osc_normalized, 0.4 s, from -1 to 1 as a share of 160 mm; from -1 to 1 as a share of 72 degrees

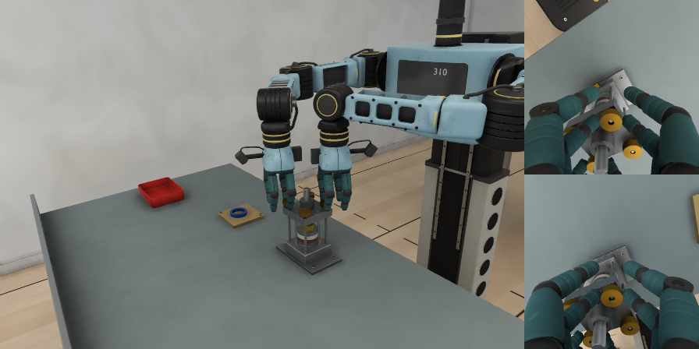R 570 -41 144, 0 0 -100, -42 -91 0, 25, tips 19 -21 131, 19 21 131, -19 20 131, -19 -20 130. L 478 36 144, 0 0 -100, 51 86 0, 25, tips 19 21 131, 19 -20 131, -19 -20 131, -19 20 131. Base. Camera 1025 622 530, -49 -79 -37, -83 55 -6

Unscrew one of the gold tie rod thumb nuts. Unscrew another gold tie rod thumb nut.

[-0.089, -0.045, 0.000, -0.001, 0.001, -0.694, 0.55, 0.000, 0.000, 0.000, 0.000, 0.000, 0.000, 0.000, 0.006, -0.002, 0.000, -0.009, 0.004, 0.081, 0.038, -0.002, -0.002, 0.004, -0.650, 0.55, 0.000, 0.000, 0.000, 0.000, 0.000, 0.000, 0.000, -0.009, 0.000, 0.000, 0.006, 0.001, 0.000, 0.000, 0.000]
